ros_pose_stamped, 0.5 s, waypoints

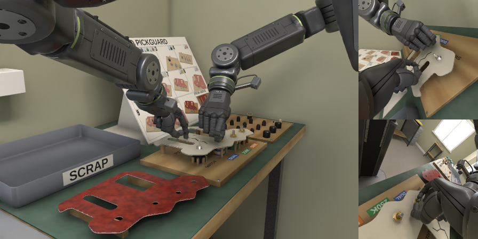R 439 -25 30, -3 4 -100, -57 82 5, 4, tips 15 27 90, 15 51 91, 5 37 61, -8 34 54, -18 33 49. L 495 78 33, 15 -2 -99, -32 94 -7, 0, tips 28 -66 80, 24 -94 101, 5 -33 54, -8 -32 50, -19 -32 46. Base. Camera -68 461 273, 78 -57 -26, -59 -81 1
right_pose: {position: {x: 0.4392, y: -0.0251, z: 0.0300}, orientation: {x: 0.299, y: -0.954, z: -0.024, w: 0.007}}
right_gripper: {position: 0.0038}
right_thumb: {thumb_x: 0.0148, thumb_y: 0.0273, thumb_z: 0.0899}
right_index: {index_x: 0.0154, index_y: 0.0506, index_z: 0.0906}
right_middle: {middle_x: 0.0054, middle_y: 0.0367, middle_z: 0.0605}
right_ring: {ring_x: -0.0081, ring_y: 0.0342, ring_z: 0.0539}
right_little: {little_x: -0.0182, little_y: 0.0330, little_z: 0.0485}
left_pose: {position: {x: 0.4945, y: 0.0783, z: 0.0333}, orientation: {x: -0.165, y: 0.983, z: -0.023, w: 0.073}}
left_gripper: {position: 0.0000}
left_thumb: {thumb_x: 0.0275, thumb_y: -0.0657, thumb_z: 0.0798}
left_index: {index_x: 0.0245, index_y: -0.0941, index_z: 0.1013}
left_middle: {middle_x: 0.0046, middle_y: -0.0333, middle_z: 0.0541}
left_ring: {ring_x: -0.0083, ring_y: -0.0319, ring_z: 0.0496}
left_little: {little_x: -0.0185, little_y: -0.0320, little_z: 0.0459}
base: {forward: 0.0000, left: 0.0000, turn_left: 0.000}

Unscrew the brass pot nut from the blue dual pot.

right_pose: {position: {x: 0.4395, y: -0.0227, z: 0.0293}, orientation: {x: 0.319, y: -0.947, z: -0.032, w: 0.012}}
right_gripper: {position: 0.0090}
right_thumb: {thumb_x: 0.0147, thumb_y: 0.0242, thumb_z: 0.0898}
right_index: {index_x: 0.0147, index_y: 0.0542, index_z: 0.0918}
right_middle: {middle_x: 0.0054, middle_y: 0.0366, middle_z: 0.0620}
right_ring: {ring_x: -0.0081, ring_y: 0.0335, ring_z: 0.0541}
right_little: {little_x: -0.0172, little_y: 0.0330, little_z: 0.0491}
left_pose: {position: {x: 0.4931, y: 0.0835, z: 0.0186}, orientation: {x: -0.160, y: 0.985, z: 0.011, w: 0.070}}
left_gripper: {position: 0.0003}
left_thumb: {thumb_x: 0.0275, thumb_y: -0.0658, thumb_z: 0.0796}
left_index: {index_x: 0.0218, index_y: -0.0620, index_z: 0.1058}
left_middle: {middle_x: 0.0046, middle_y: -0.0333, middle_z: 0.0540}
left_ring: {ring_x: -0.0084, ring_y: -0.0320, ring_z: 0.0495}
left_little: {little_x: -0.0184, little_y: -0.0316, little_z: 0.0463}
base: {forward: 0.0001, left: 0.0000, turn_left: 0.000}
